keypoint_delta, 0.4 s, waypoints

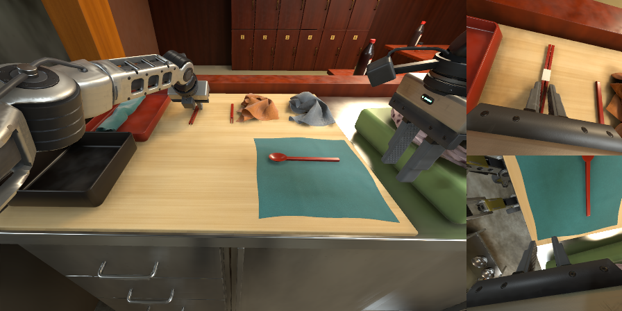R 256 206 223, 0 100 0, 3 0 100, 30. L -124 300 622, 4 77 64, 100 0 -6, 15. Base. Head 0 40. Camera 316, 0 64 77, 100 0 0

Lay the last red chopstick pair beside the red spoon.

L500500500494500500505500500 B500500500
